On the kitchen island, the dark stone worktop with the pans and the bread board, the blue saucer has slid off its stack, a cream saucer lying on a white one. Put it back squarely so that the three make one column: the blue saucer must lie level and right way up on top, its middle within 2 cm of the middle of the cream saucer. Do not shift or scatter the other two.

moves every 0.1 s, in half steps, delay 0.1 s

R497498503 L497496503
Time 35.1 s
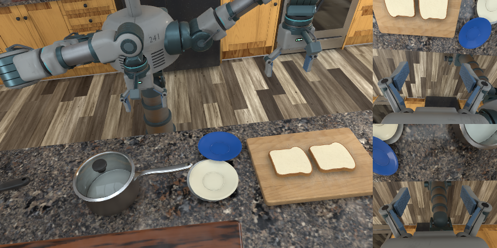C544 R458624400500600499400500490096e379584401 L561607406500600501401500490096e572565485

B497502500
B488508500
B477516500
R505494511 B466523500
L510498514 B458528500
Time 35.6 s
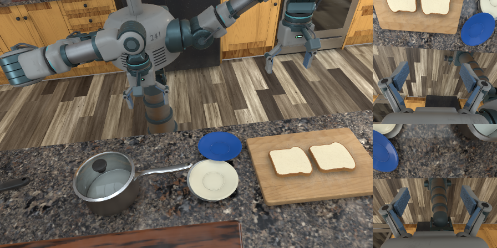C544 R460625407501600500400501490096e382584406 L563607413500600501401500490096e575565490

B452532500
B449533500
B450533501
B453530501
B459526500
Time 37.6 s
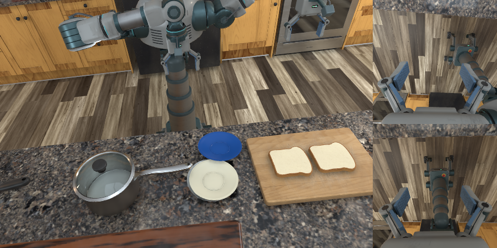C544 R484625448505600498401505491094e403585449 L587607456499600501401499490096e597565534

R489528457496508468474
R488532454495508466500
R486532454493508465488
R486534454493508465500
R486534452495508466486
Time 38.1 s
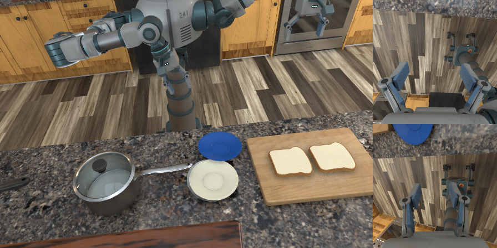C544 R481634435534594492406534497053e386597449 L586607456499600501401499490096e597565534

R488534452495508466500
R488536454493508465486
R489536455493508465500
R489536457495508464486
R494536460495508464500
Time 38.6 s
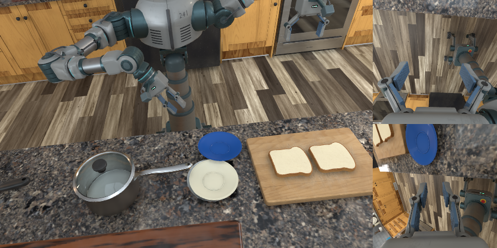C544 R478645422562577484422563501028e371615454 L586607456499600501401499490096e597565534

R496536462493508467500e473552522
R502536467493508467500
R507536469495508464500
R510536475495508464500
R513536480495508466500
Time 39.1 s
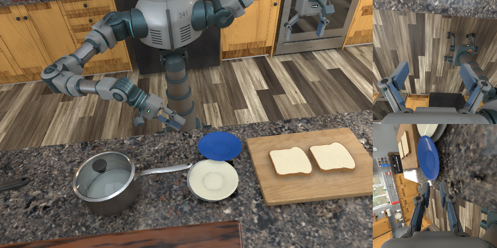C544 R479655411582552475446584501020e363630460 L586607456499600501401500490096e597565534

R515528486494508470500
R515520494496506478500
R508508498497504488500
hold
hold
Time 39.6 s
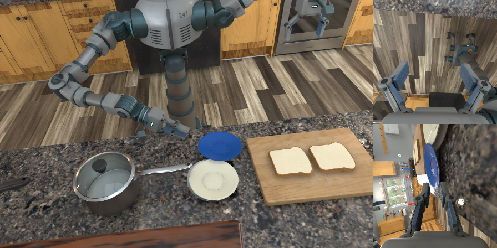C544 R482661408589535469464593500020e364642464 L586607456499600501401500490096e597565534

hold
hold
R499496504
hold
R497494505
hold
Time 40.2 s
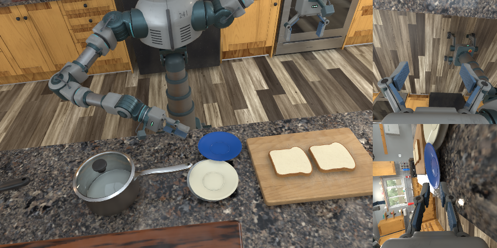C544 R482661408589535469464593500020e364642464 L586607456499600501401500490096e597565534

hold
R499498502
R504502499
R515512494
R524518490501498498500
R528518487
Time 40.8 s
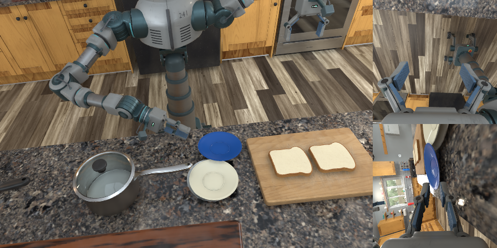C544 R484663408589535469464593500020e365642463 L586607456499600501401500490096e597565534

R528514489500500498500
R525510492
R523506492
R523504494
R520502497
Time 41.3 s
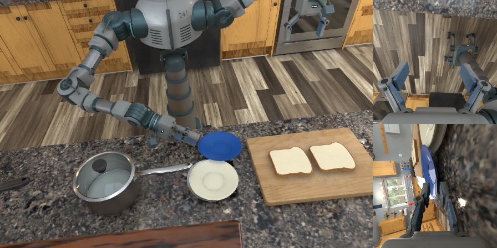C544 R491667404589534470465594500020e373646460 L586607456499600501401500490096e597565534

R516500498
R510498499500500498500
R506498500
hold
hold
